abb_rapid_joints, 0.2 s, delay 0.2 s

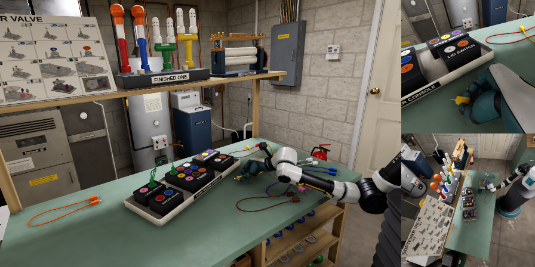R joints 17 10 97 -19 -62 93, 589 -353 27, 69 20 -69, 28 -96 0, 2, tips 15 33 124, 16 56 125, 7 44 65, -10 41 57, -21 41 52. Torso joints 326. Base. Camera 543 553 547, 23 -92 -32, -97 -22 -6
MoveAbsJ [16.6,10.1,96.8,-19.2,-61.6,93.4], vmax, fine, tool0;
g_MoveTo 1.6;
Set_thumb [15.2,33.4,124.1];
Set_index [16.0,56.2,125.4];
Set_middle [6.8,43.8,64.8];
Set_ring [-9.6,41.5,57.4];
Set_little [-21.2,40.8,51.9];
Set_torso [326.4];
Set_base [0.0,0.0,0.0];

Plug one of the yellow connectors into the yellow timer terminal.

MoveAbsJ [15.0,4.1,104.8,-37.4,-60.4,95.6], vmax, fine, tool0;
g_MoveTo 0.0;
Set_thumb [19.2,66.2,108.2];
Set_index [22.9,22.6,106.5];
Set_middle [6.7,44.5,63.5];
Set_ring [-10.6,42.3,56.7];
Set_little [-21.4,42.1,50.7];
